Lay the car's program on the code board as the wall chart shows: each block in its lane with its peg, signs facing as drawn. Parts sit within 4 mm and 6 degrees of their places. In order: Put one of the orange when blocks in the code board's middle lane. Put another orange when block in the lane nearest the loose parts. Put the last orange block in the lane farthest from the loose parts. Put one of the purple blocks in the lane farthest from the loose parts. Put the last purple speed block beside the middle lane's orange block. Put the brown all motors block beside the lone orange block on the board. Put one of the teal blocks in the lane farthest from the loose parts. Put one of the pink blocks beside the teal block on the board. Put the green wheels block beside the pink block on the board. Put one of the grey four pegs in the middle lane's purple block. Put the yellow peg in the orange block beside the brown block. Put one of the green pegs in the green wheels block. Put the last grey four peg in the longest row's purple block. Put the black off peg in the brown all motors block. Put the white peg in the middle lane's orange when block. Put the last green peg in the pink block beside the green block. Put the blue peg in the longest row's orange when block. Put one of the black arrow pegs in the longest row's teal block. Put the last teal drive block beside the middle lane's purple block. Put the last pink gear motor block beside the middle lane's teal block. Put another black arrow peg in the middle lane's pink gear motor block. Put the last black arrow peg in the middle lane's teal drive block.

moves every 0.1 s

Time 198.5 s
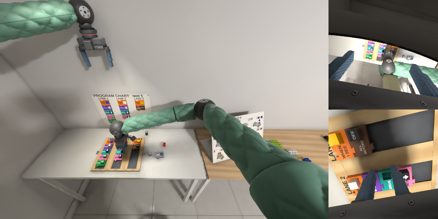C539 R437678357500600500503500400030e557593359 L416551400500600500600500501110e338514302

R537497550500496500500
R538498550500496500500
R539499552501497500500
R537499550501497500500
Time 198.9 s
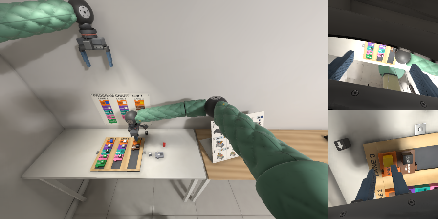C539 R452678379500600500509500400030e571589360 L415551399500600500600500501110e337514301

R534500546500497500500
R531500541500497500500
R522501528
R515501518501499500500
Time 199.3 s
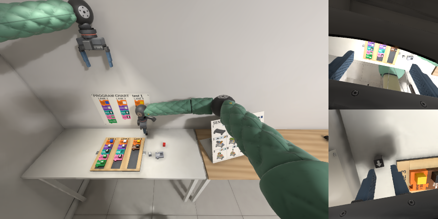C539 R463679395500600500512500401030e579587359 L415551399500600500600500501110e337514301

R507500507
hold
R500498499
hold
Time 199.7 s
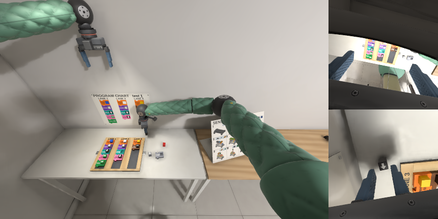C539 R464679396500600501513501401030e580587359 L415551399500600500600500501110e337514301

R501500499
R501507499
R501515499
R500517499
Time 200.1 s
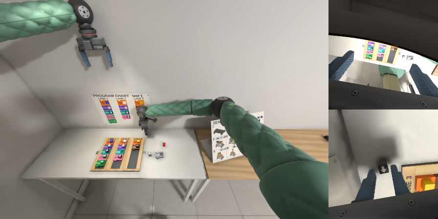C539 R464684396500600500512500401030e580589359 L415551399500600500600500501110e337514301

R501514499
R501509499
R501505499
R501502499
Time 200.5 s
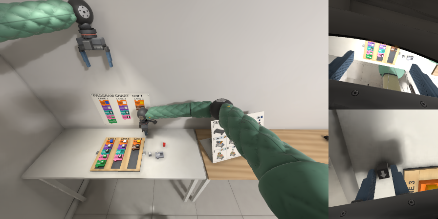C539 R464688396500600501513500401030e579592358 L415551399500600500600500501110e337514301

hold
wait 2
R501499499500500500470
hold
hold
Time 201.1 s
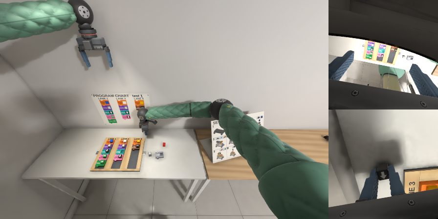C539 R464688396500600500513500401019e579592358 L415551399500600500600500501110e337514301

hold
R500494499
R501487499
R500480498500499500500
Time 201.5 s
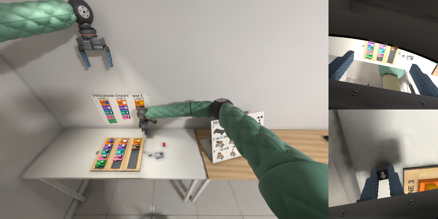C539 R464686396500600501513501401019e579591358 L415551399500600500600500501110e337514301

R499475496500497501500
R494474491500493501500
R487477484500485501500
R478484475501476502500
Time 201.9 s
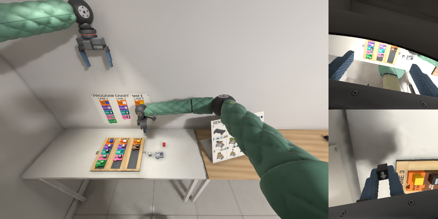C539 R461676393499600501525501403019e579586360 L415551399500600500600500501110e337514301

R469490466502467503500
R464495459501461504500
R464498457500460504500
R463499456500459504500e469503501
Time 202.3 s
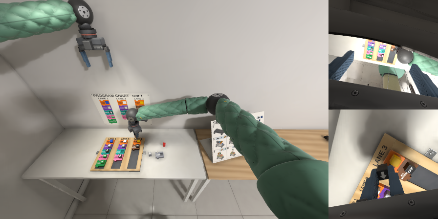C539 R446674376494600500572505430019e571585361 L415551399500600500600500501110e337514301

R464499457499459504500
R466501459499461504500
R469504462498465503500
R476505470498473502500
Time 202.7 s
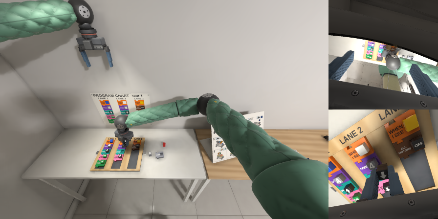C539 R432675359490599494598508480019e559586361 L415551399500600500600500501110e337514301

R483506479499480502500
R492505488500489502500
R497501494500496501500
R500499497
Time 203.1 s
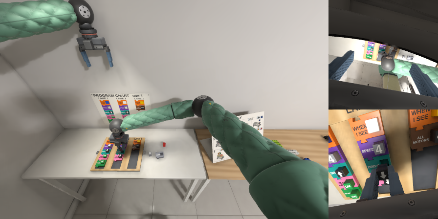C539 R427678353490599491599510500019e554588360 L416551399500600500600500501110e338514302

hold
hold
R501504499
R501510499
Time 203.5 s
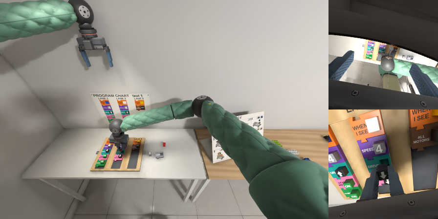C539 R427679353490599491599510500019e554589360 L416551399500600500600500501110e338514302

R502510500
R502506501501500500500
R503502501502500499500
R504501501503500498500
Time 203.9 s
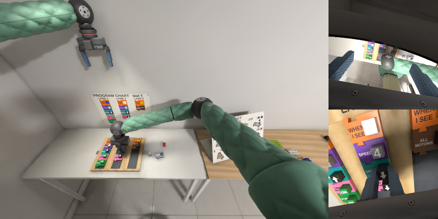C539 R427682353490599492600510500019e554590359 L416551399500600500600500501110e338514301

R502502500504500496500
R500504498505500494500
R500504498506500494500
R500503498505500495500
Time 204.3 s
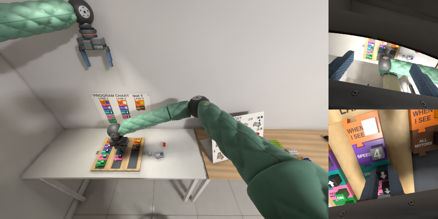C539 R427684354497600499600503500019e548588359 L416551399500600500600500501110e338514302

hold
R501499499
hold
hold
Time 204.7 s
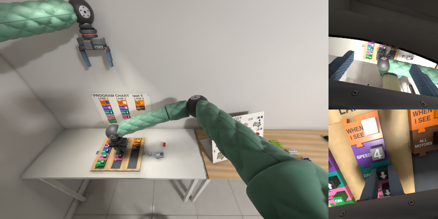C539 R427685353499600501600501500019e547587359 L416551399500600500600500501110e338514302

hold
R501499499501500500540
R501499499500500500540
R501498498500500500540
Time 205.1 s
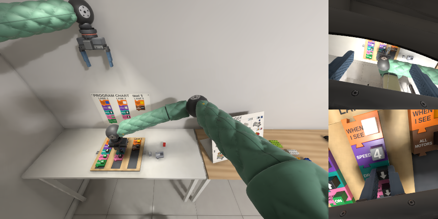C539 R427685354499600501600501500031e547587359 L416551399500600500600500501110e338514302

R501498499500500500540
R501498499500500500540
R501499499500500500540
R500499499500500500534
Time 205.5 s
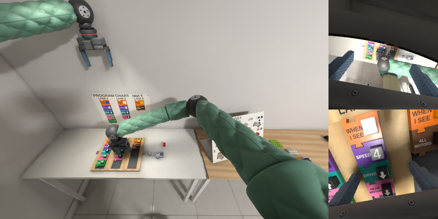C539 R427685353499600501600501500107e547587359 L416551399500600500600500501110e338514302

R500498499
R501495498
R501474498
R501447499
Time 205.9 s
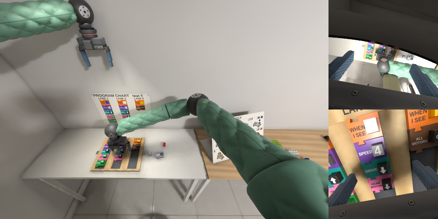C539 R427678353499600501600501500110e547585360 L416551399500600500600500501110e338514301

R500421498
R500408493500499500500
R498416483500497500500
R496436473499496499500
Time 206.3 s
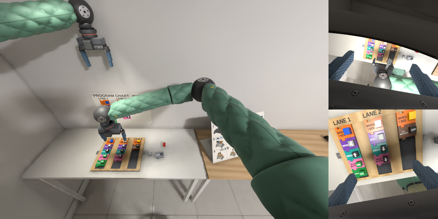C539 R426643348499600501600501503110e550566363 L416551399500600500600500501110e337514302

R493459464499494499500
R492479461499493499500
R494492468499495500500
R497497478500497500500
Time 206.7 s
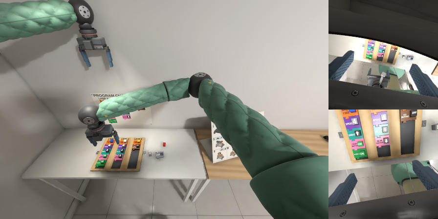C539 R423635335500600500599500511110e545560363 L416551400500600500600500501110e338514302

R500499489500498500500
hold
R501499498
hold
hold
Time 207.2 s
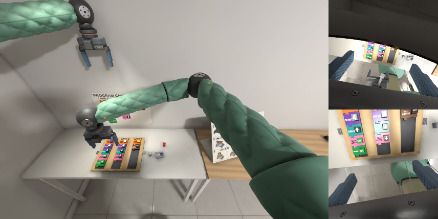C539 R423635333500600500599500513110e544560362 L416551400500600500600500501110e338514302

hold
R501498499
hold
hold
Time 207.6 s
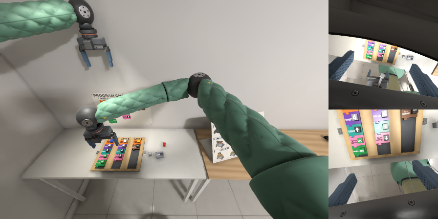C539 R423635333500600500599500513110e544560362 L416551399500600500600500501110e338514302

hold
hold
hold
hold
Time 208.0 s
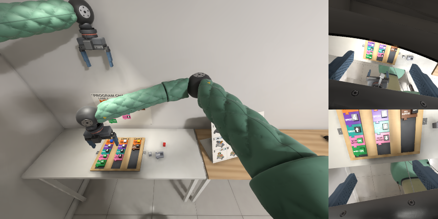C539 R423635333500600500599500513110e544560362 L416551399500600500600500501110e338514302

done
